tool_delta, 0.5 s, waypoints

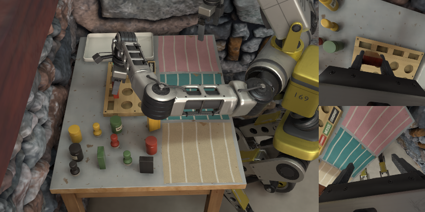R 185 807 1137, 0 100 0, 55 0 84, 110. L -164 912 935, -26 97 -1, -4 0 100, 43. Base. Camera 1004, 0 74 68, 100 0 0

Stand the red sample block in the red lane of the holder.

R500500500500500500500 L517543523499500502486 B500500500
